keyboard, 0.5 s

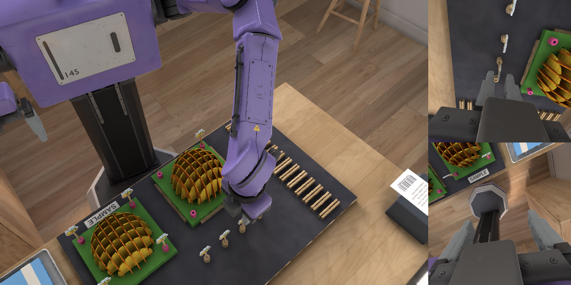R -383 545 377, 0 100 0, -90 0 -44, 94. L 58 724 310, 3 100 2, -64 0 77, 20. Base. Camera 847, -1 82 57, 100 1 0

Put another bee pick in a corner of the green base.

L> d1 f15
